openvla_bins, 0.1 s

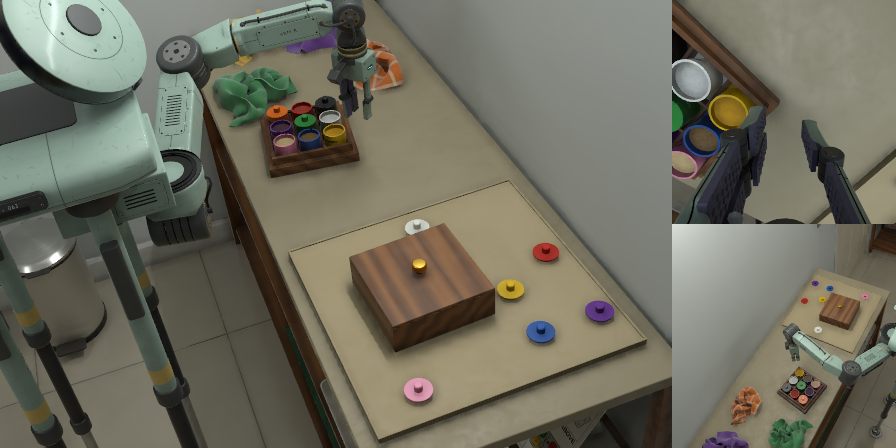R 52 -261 2040, 11 74 66, 81 32 -49, 33. Base. Camera 1290, -12 -75 -65

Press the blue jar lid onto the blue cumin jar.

137 138 115 128 128 128 69 128 128 128
